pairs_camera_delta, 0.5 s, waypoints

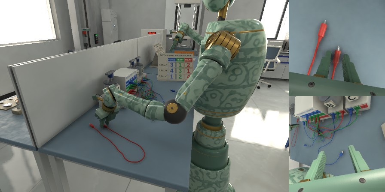R 230 -398 1381, -51 86 -8, 1 10 99, 50. L -208 145 863, -31 73 61, 65 -31 70, 25. Base. Camera 499, 1 -92 -40

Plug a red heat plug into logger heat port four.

L: position x=+0 y=+6 z=+2 rotation rx=+0.0 ry=-0.2 rz=-0.2 | base forward=+0 left=+0 turn_left=+0.0
